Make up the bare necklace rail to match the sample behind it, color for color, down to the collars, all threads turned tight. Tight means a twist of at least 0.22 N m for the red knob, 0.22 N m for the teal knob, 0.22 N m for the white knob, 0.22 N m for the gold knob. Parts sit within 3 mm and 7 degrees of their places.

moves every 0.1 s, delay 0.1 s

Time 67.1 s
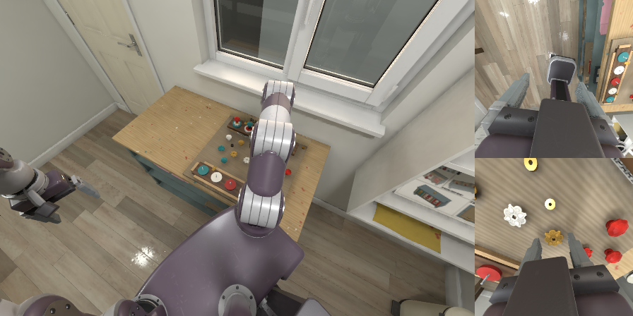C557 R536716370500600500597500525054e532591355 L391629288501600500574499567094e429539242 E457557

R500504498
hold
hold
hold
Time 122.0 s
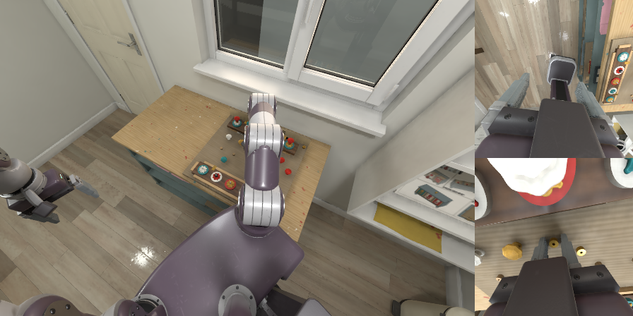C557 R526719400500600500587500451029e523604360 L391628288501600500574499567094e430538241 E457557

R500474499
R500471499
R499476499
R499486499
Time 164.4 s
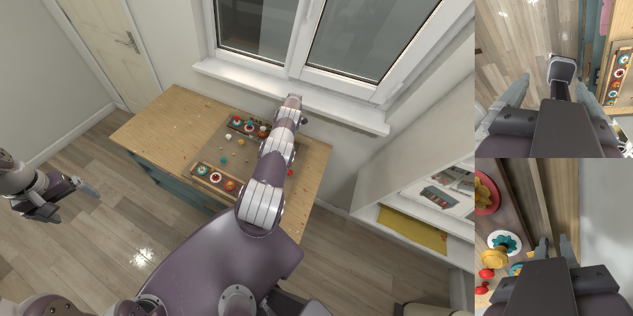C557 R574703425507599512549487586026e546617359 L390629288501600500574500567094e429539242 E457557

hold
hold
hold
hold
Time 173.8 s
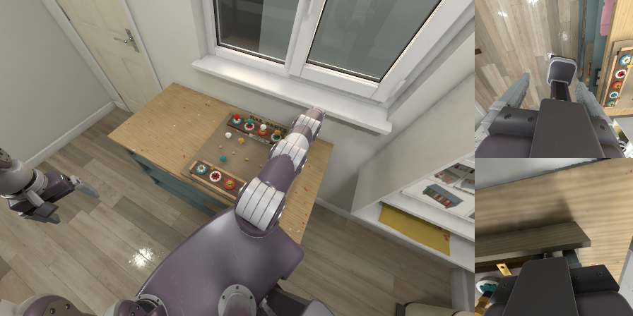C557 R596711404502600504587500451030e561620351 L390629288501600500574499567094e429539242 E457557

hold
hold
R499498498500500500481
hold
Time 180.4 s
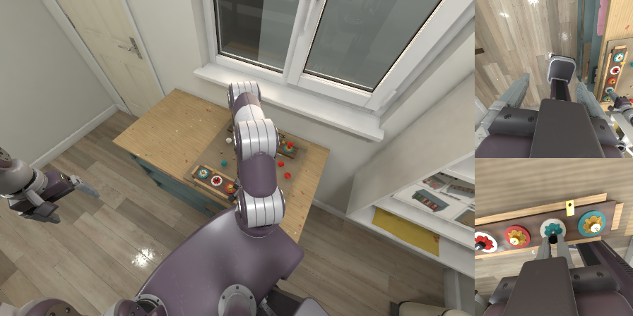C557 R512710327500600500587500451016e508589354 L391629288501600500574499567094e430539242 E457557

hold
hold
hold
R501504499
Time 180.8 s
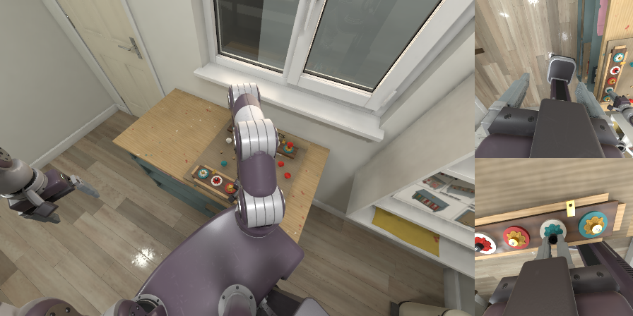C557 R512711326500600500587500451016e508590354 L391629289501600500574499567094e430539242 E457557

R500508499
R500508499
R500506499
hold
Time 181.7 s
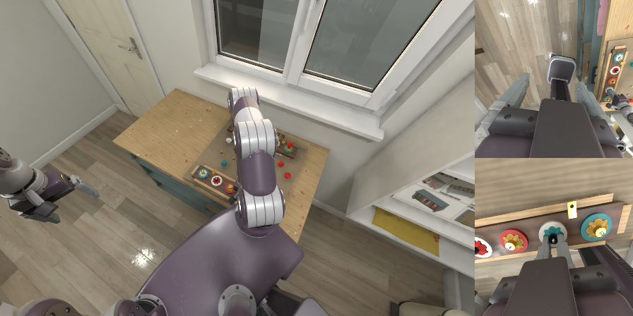C557 R512715327500600501587501451016e507594355 L391629289501600500574499567094e430539242 E457557

hold
hold
R501493499
R501481499
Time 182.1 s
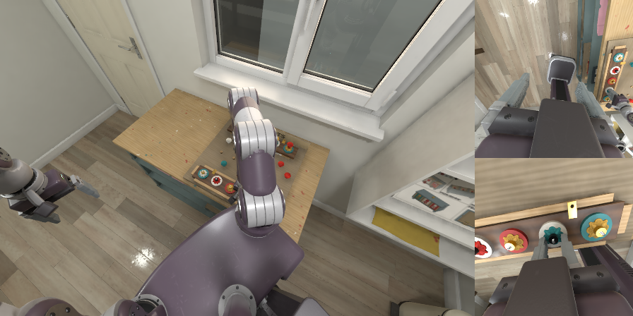C557 R511715326500600500587500451029e508593355 L391629289501600500574499567094e430539242 E457557

R511476505500500500518
R529481514
R544489521
R550495525
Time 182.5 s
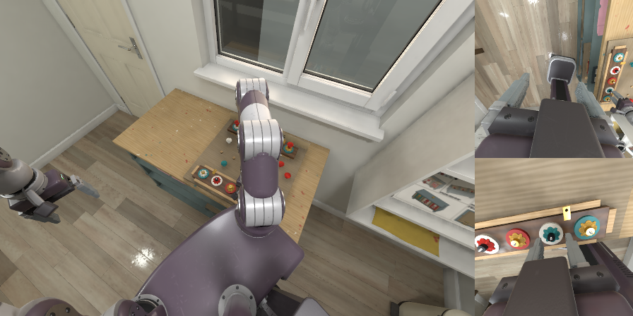C557 R517708329500600501587501452047e517585353 L391629289501600500574499567094e430539242 E457557

R551499525
R550499525
R549499525
R549499525
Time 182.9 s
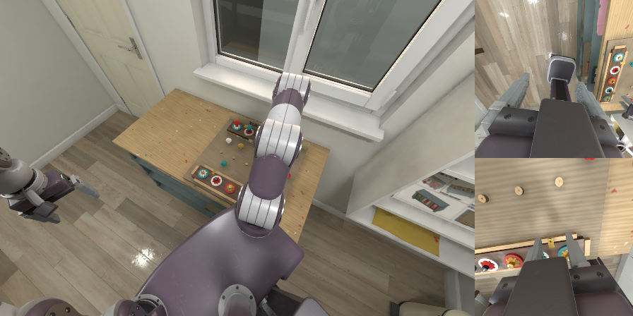C557 R540707341499600501588501452047e544579347 L390629289501600500574499567094e429539242 E457557

R550499525
R550499525
R546502524
R542506522
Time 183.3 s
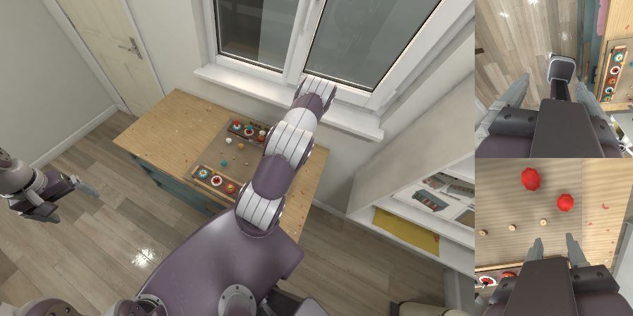C557 R560707351500600500588500452047e556581343 L390629289501600500574499567094e429539242 E457557

R531510516
R515514507
R504512501
R500506499
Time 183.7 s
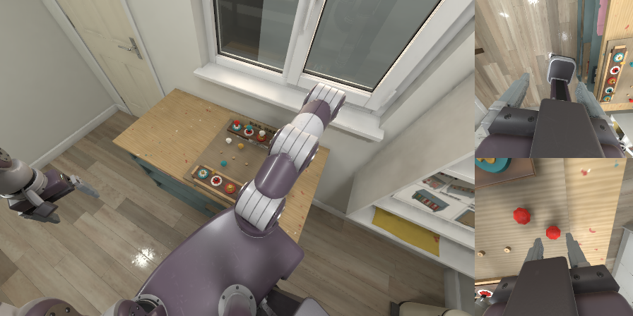C557 R571712357500600500587500452047e560587344 L390629288501600500574499567094e429539242 E457557

hold
hold
hold
hold
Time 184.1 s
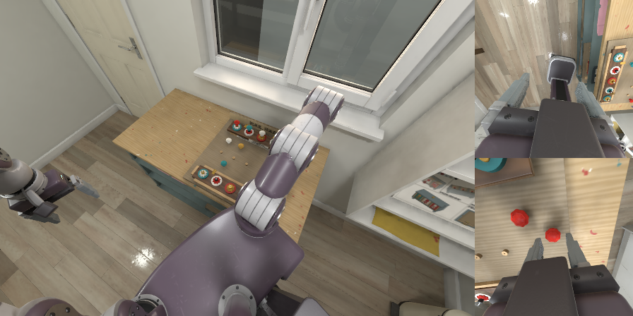C557 R571713357500600500587500452047e560587344 L390629288501600500574500567094e429539242 E457557

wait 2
R499509500
R499518500
R499520500
R500515500
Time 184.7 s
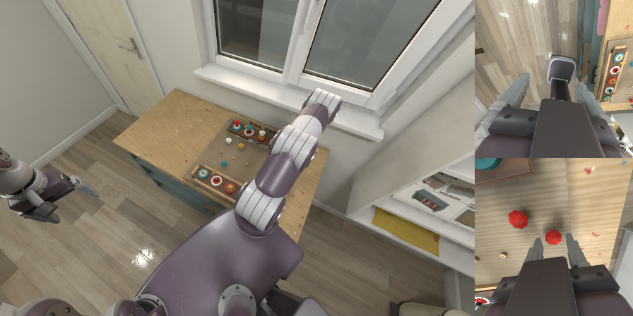C557 R571718357500600500587500452047e561593345 L390629288501600500574499567094e429539242 E457557

R500508499
hold
hold
hold
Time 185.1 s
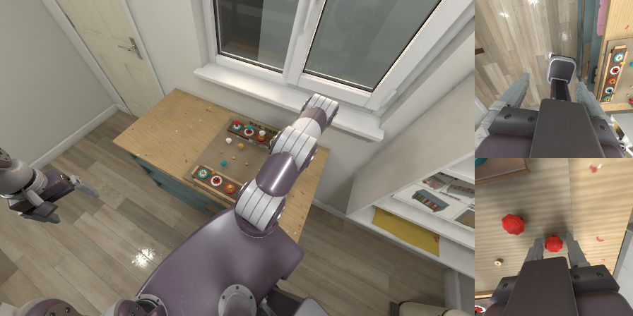C557 R571721357500600500587500452047e561595346 L390629288501600500574499567094e429539242 E457557

R499499499500500500481
hold
hold
hold
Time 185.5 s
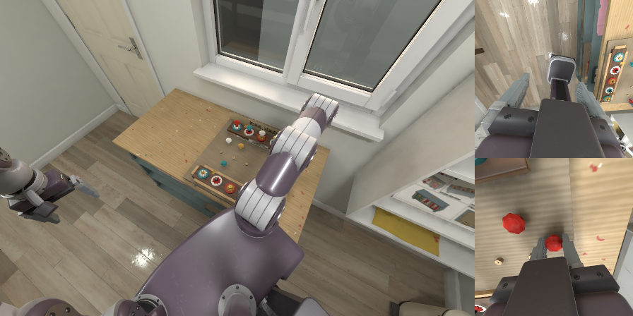C557 R570721357500600500587500452034e561595346 L390629288501600500574500567094e429539242 E457557

R500497499
R499488498500501500493
R495478495500500500504
R485471486
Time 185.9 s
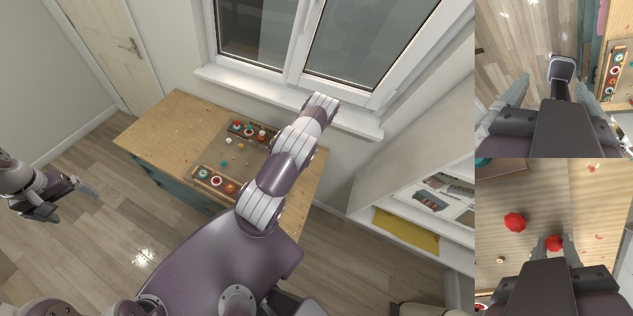C557 R570718357500600500587500451034e561593345 L390629288501600500574500567094e429539242 E457557

R474469477
R467475471
R462483467
R461491465
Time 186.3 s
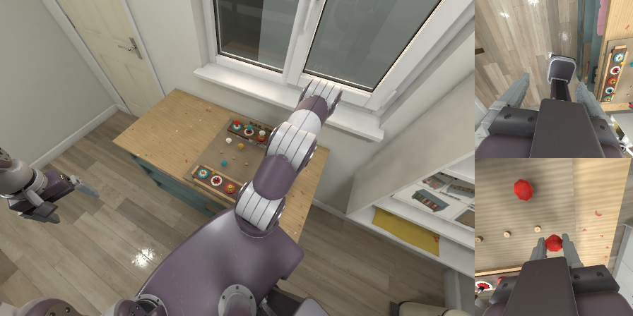C557 R557707346501600501587500451034e554579343 L390629288501600500574500567094e429539242 E457557

R460495465
R463498468
R467499471
R476499478
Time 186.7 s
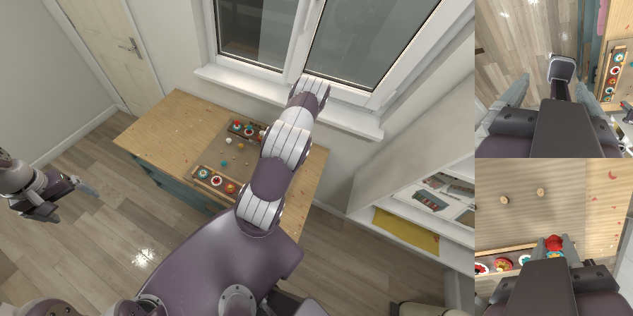C557 R541705333500600500587500451034e547579344 L390629289501600500574500567094e429539242 E457557

R485499485
R493499493
hold
hold
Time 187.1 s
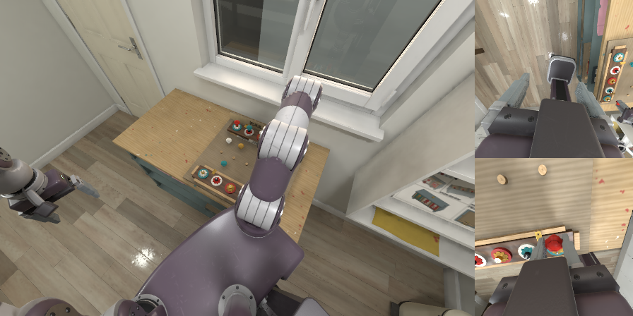C557 R537705330500600500587500452034e544580345 L390629289501600500574500567094e429539242 E457557

hold
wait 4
R494501489
R489502480
R487502476
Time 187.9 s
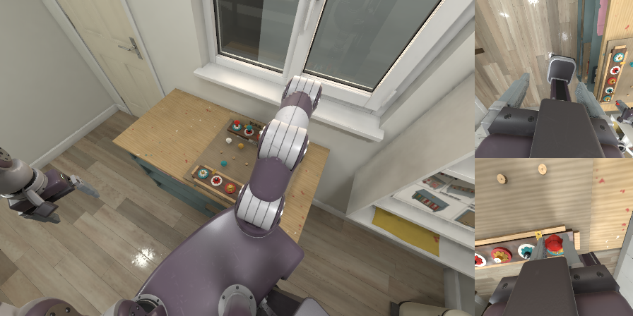C557 R536706328500600500587500451034e544581345 L390629289501600500574500567094e429539242 E457557

R487501477
R490501481e495513505
R494501488e497510505
R497502494e498507503
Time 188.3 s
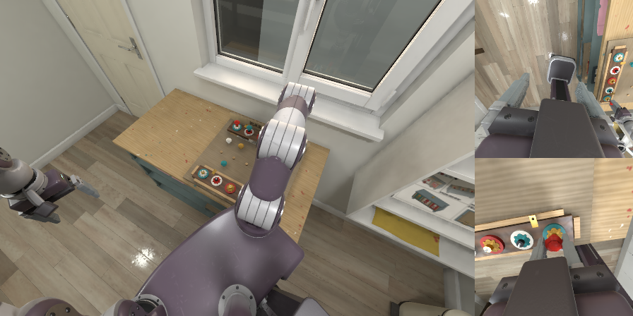C557 R531707319500600500587500451034e543588347 L390629289501600500574499567094e429539242 E457557

R499502497e498505502
R500503498500500500500
R500503499
R500502499
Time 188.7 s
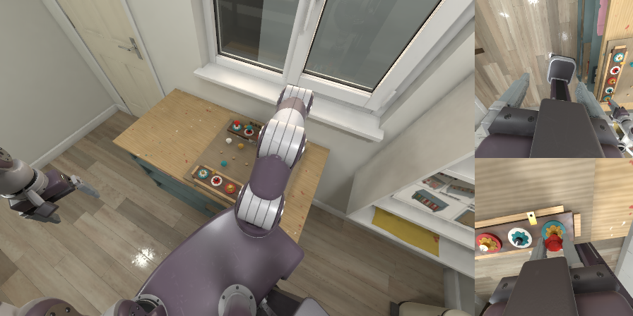C557 R531709318500600500587500451034e543590348 L390629289501600500574499567094e429539242 E457557

hold
hold
R500500499
R500501499500504500500
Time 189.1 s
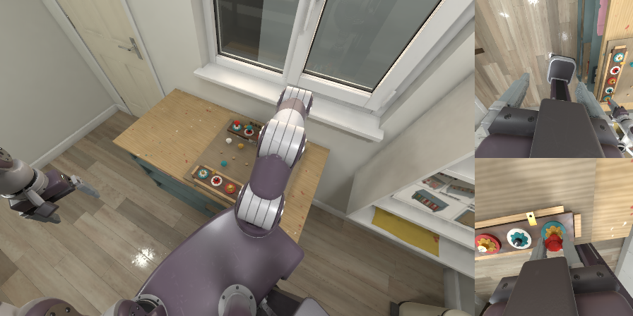C557 R531709318500600500587500451034e543590348 L390629289501600500574499567094e429539242 E457557

R500501499500522500500
R500500499500542500500
R500500499500552500500
R500500499500555500500
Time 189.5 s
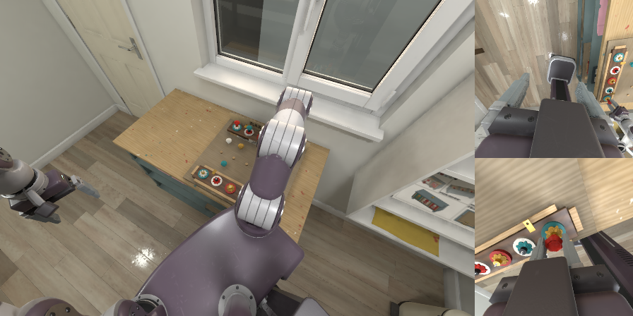C557 R531709318500600500553500415034e543590348 L390629289501600500574499567094e429539242 E457557

R500500499500554500500
R500500499500555500500
R500500499501555499500
R500500499501555499500
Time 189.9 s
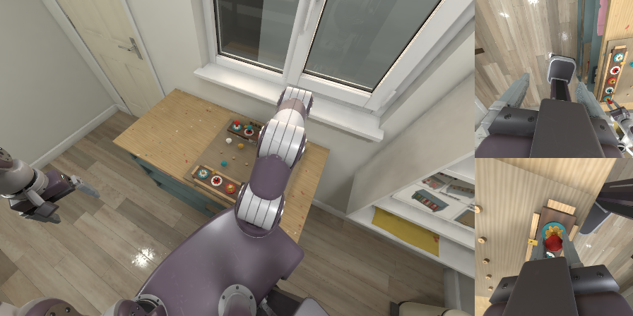C557 R531709318500600500476500403034e542590348 L390629289501600500574499567094e429539242 E457557

R500500498500553500500e501503503 Le500501500
R500500498501553500500
R500500498501554500500
R500500498500554500500
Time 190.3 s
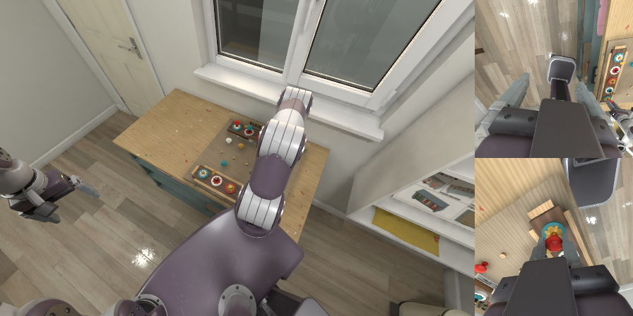C557 R531709318500600500414500448034e543590348 L390629288501600500574500567094e429539242 E457557

R500500498500554499500
R500500498500550499500
R500500498500533500500
hold
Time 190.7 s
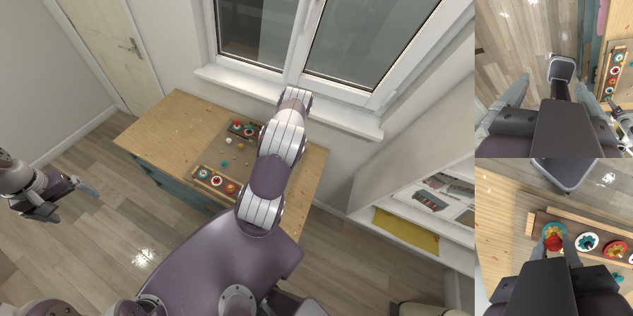C557 R531709318500600500400500509034e543590348 L390629289501600500574499567094e429539242 E457557

hold
hold
R500500498500477500510
R500500498500453500500
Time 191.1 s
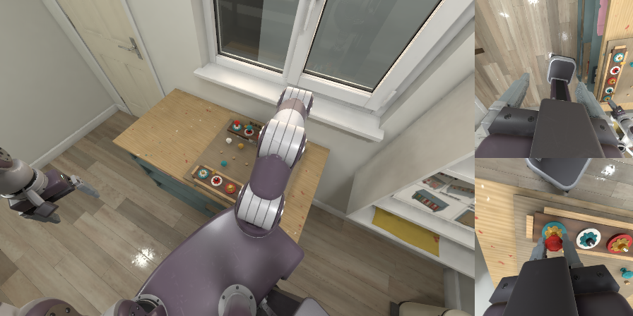C557 R531709318500600500400500502039e543590348 L390629289501600500574499567094e429539242 E457557

R500500499500443500500
R500499500500442500500
R499499499500443500500
R499499499500442500500
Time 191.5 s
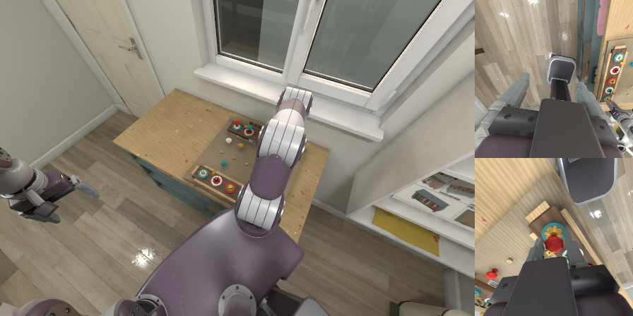C557 R530709318500600500431500428044e543590348 L390629289501600500574499567094e429539242 E457557

R500499499500442500500e500502503 Le500501500
R500499499500443500500
R500500499500442500500
R500500499500443500500
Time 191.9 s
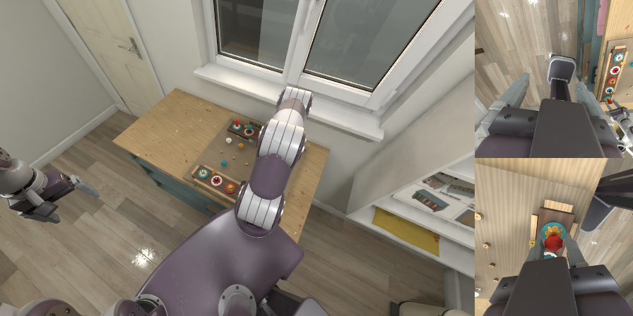C557 R530709318500600501507501400044e543590348 L390629289501600500574499567094e429539242 E457557

R500499499499442500500
R500499499499443500500
R500499499500443500500
R500499499500442500500
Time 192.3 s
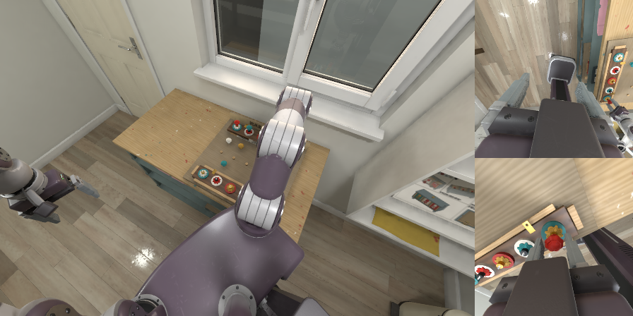C557 R530709318500600500572500431044e543590348 L390629289501600500574499567094e429539242 E457557

R500499499500442500500
R500500499500443500500
R500500499500443499500
R500499499500443499500
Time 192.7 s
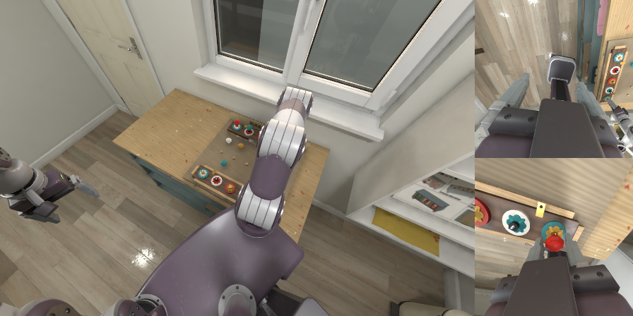C557 R530709318500600500598500517044e542590348 L390629289501600500574499567094e429539242 E457557

R500499499500442500500
R500499499499443500500e502500501
R501499499499442500500
R500499499500443500500
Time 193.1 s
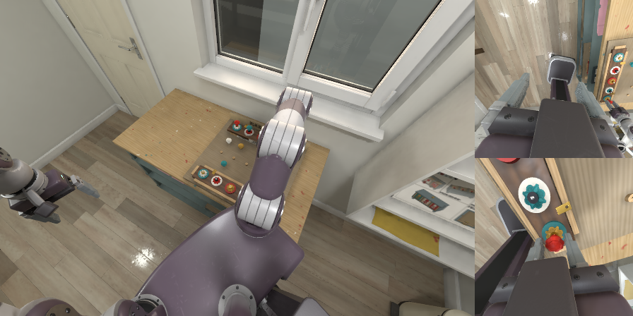C557 R530710318500600500561500579044e543591348 L390629289501600500574499567094e429539242 E457557

R500500499500443500500
R500499499500451499486
R500499499500489499500
R500499498500531500500
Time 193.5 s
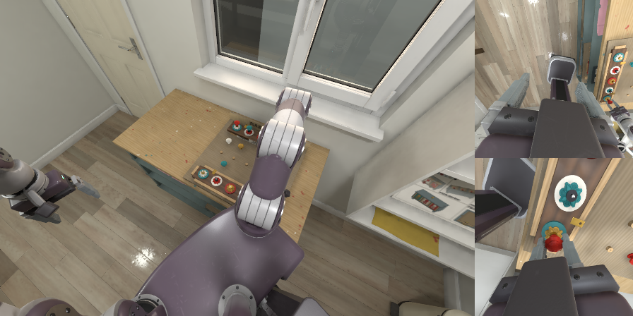C557 R531710318500600500498500600034e542591348 L390629288501600500574500567094e429539242 E457557

R500499498501554500500
R500499498501558500494e502502502 Le500501500
R500499498501559500500
R500499498501558500500
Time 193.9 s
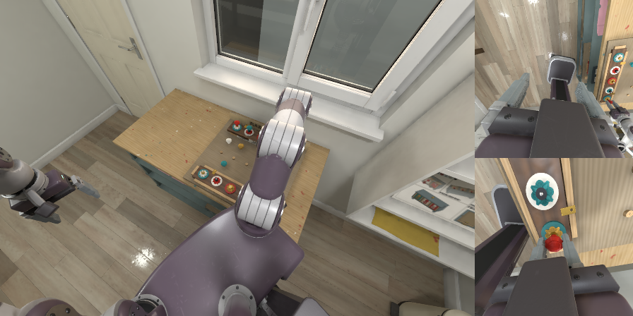C557 R531710318500600500570500571034e543591348 L390629288501600500574499567094e429539242 E457557

R500499498500558500500
R500499498500559500500
R500499498501558499500
R500499498501558499500
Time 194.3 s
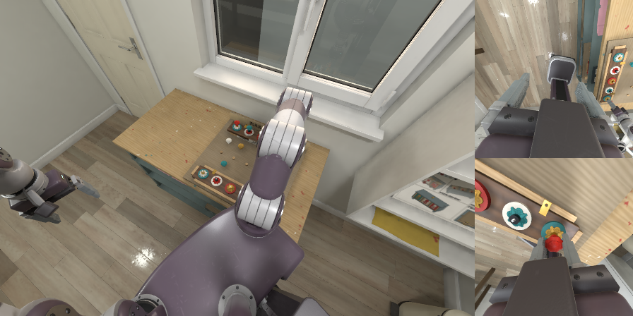C557 R531710318500600500600500496034e543591348 L390629289501600500574500567094e429539242 E457557

R500499498500558500500
R500499498500558500500
R500499498500558500500e500501503 Le500501500
R500499498500557500500
